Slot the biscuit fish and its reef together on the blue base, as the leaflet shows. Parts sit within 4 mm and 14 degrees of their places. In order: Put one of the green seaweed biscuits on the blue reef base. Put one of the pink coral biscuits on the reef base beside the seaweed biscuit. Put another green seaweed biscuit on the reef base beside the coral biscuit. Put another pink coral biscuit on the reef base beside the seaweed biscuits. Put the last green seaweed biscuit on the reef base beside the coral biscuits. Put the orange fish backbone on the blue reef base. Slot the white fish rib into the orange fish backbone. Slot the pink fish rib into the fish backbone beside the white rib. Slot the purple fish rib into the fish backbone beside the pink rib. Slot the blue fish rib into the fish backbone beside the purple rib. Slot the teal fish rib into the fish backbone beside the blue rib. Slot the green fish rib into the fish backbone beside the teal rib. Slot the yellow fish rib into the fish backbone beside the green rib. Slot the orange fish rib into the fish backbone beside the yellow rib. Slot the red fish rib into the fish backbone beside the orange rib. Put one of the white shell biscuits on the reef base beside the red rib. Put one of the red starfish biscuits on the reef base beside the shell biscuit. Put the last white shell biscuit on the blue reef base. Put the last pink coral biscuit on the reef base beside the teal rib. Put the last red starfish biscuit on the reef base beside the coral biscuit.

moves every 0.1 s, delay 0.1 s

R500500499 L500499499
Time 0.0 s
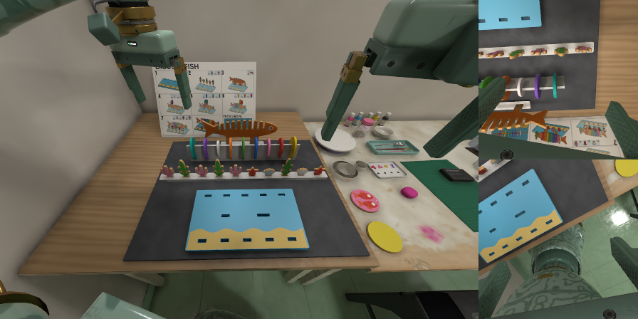C546 R546533289500600499596500473110e606492252 L457543337500600500403500526110e400510300

R500498499 L500498499
R500494499e499496499 L500494499e500492497
R499489498e499491498 L499489499e500485494
R499485498e498486496 L499484498501500500500e500480493
R500481498501500500500e497482495 L500481498e501477493
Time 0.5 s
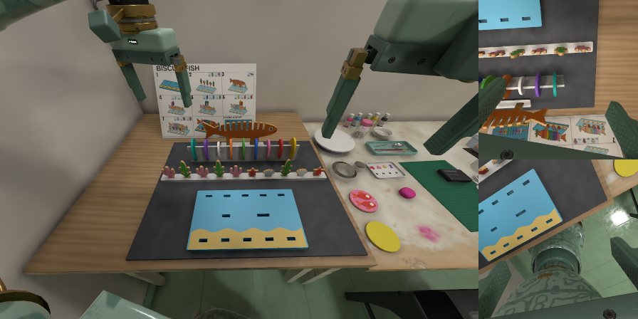C546 R546533290500600499596500473110e606493252 L457542338501600501403500526110e400510300

R500478499e497479494 L500478499e502474493
R500474499e495476493 L500473499e503471492
R500474499e494476493 L500474499e504472493
R500477499e495479494 L500477499e503476494
R500481500e497481496 L500481499e502479495
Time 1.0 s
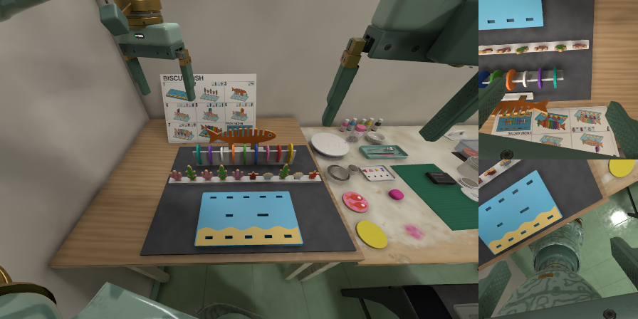C546 R547531295500600500596500473110e605493254 L459541343500600501404500526110e403507302

R500479500e496479495 L500479499e502478495
R500479499e496479495 L500479500e502478495
R500481498e497480496 L500480500e502479496
R500480500e497479496 L500480500e502478496
R500478500e496477496 L500478500e502476495
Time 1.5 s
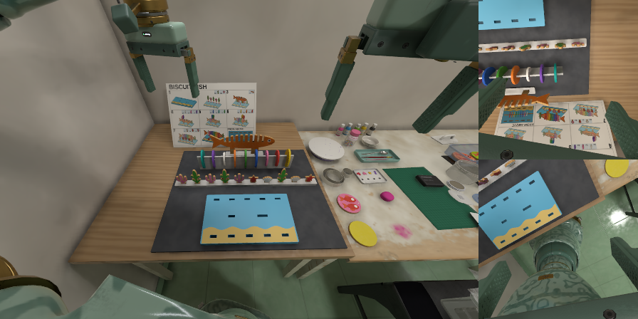C546 R549532299500600500596500473110e604493256 L460541347500600501404500526110e406506304

R500477499e496477495 L500477499e502475495
R500477499e496477496 L500477499e503476495
R500477500e496477496 L500477500e503477496
R500477501e496477496 L500478500e503477496
R500479500e497479497 L500480500e502478496
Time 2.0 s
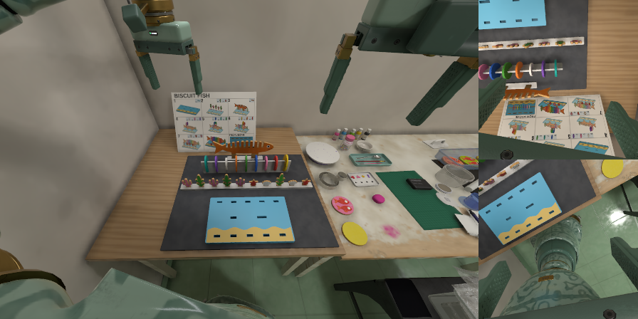C546 R550532303500600500596500473110e603493258 L461541352500600501404500526110e409505306

R500480499e497479497 L500479499e502478497
R500479499e497478497 L501478499e502478497
R500478500e496477497 L501478500e503477497
R500479500e497478497 L500479500e502478497
R500479500e497479498 L500479500e502478497
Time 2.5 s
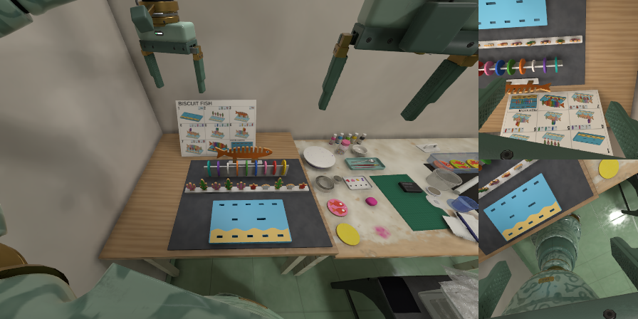C546 R551532307500600500596500473110e603493260 L462542355500600501404500526110e411505308

R500479500e497479498 L500479500e502478497
R500480500e497479498 L500480500e502479498
R500480500e497479498 L500480500e502479498
R500480500e498480498 L500480500e502479498
R500482500e499481499 L500482500e501481498
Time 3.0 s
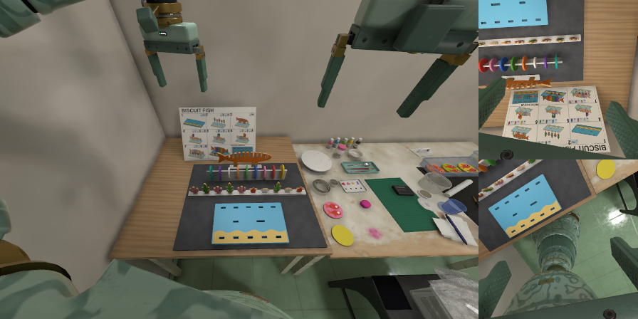C546 R551533310500600500596500473110e602493261 L463542358500600501404500526110e413504309

R500486500e500483500 L500486500e500483499
R500491500e500489500 L500491500e500489500
R501496500499500500500 Le500495500
hold
hold
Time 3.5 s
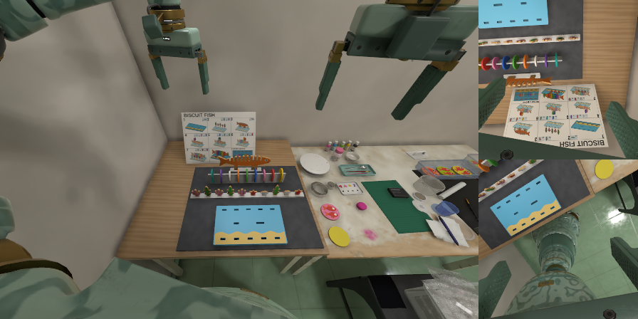C546 R552535312500600499596500473110e602493262 L463545360500600501404500526110e414504310

hold
hold
B501499500
B503495499
B507488498
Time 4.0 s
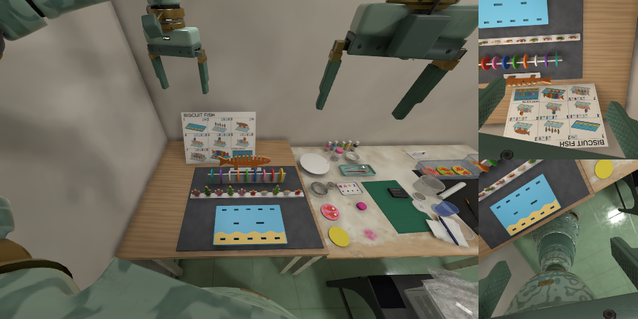C546 R552535312500600499596500473110e602493262 L463544360500600501404500526110e414504310

B512481497
B516475495
B519470494
R501500500 L502500500499500500500 B521465494
B523462494
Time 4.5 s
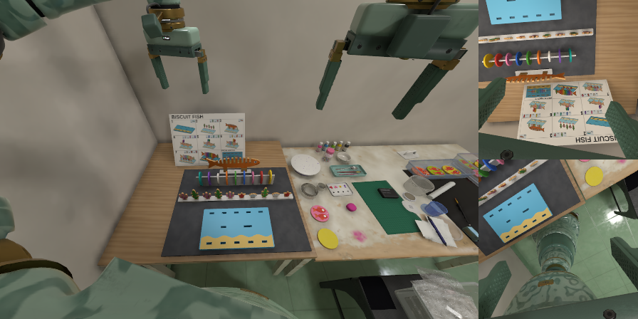C546 R552535311500600499596500473110e600493261 L463544360500600501404500526110e411504309

L500499499 B525460493
B526459492
B525459493
B524461493
B523464494
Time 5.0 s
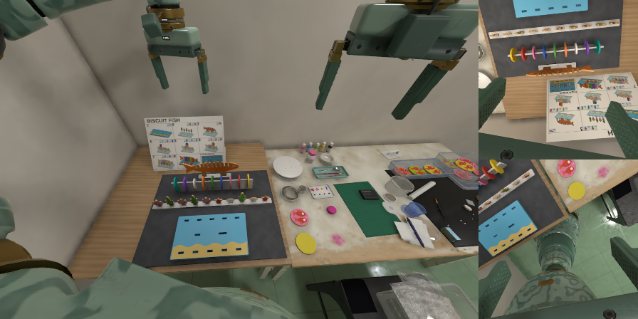C546 R552535311500600499596500474110e602493262 L463544360500600500404500526110e414504309

B520468494
B517473495
B513480496
B509486498
B504493499
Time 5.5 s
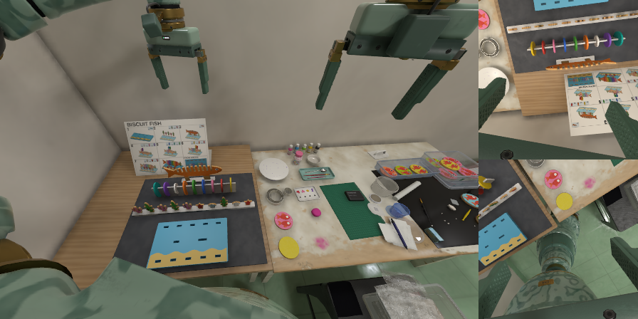C546 R552535311500600499596500474110e600493262 L463544360500600500404500526110e412504309

hold
hold
hold
hold
hold
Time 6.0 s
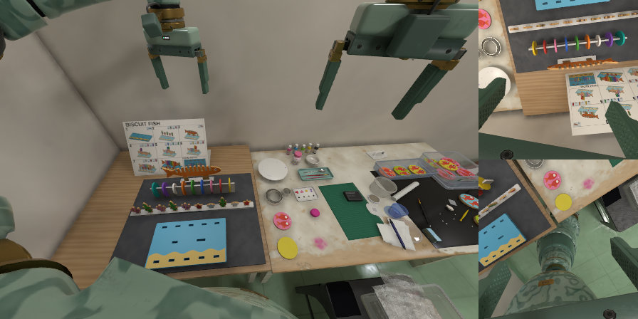C546 R552535311500600499596500474110e602493262 L463544360501600500404501526110e414504310

hold
hold
L499499499500500500460
L497497498500502500460
L493498497500504500460
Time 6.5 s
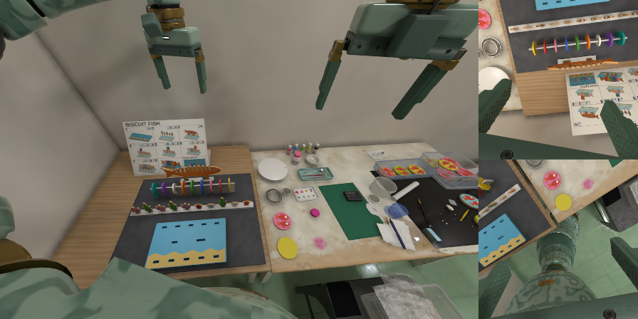C546 R552535311500600499596500474110e602493262 L463544360500600500404500527083e414504310

L484514494500508500460
L476532492500512500460
L472543491500515500500
L471546490500515500500
L471546489500515500500
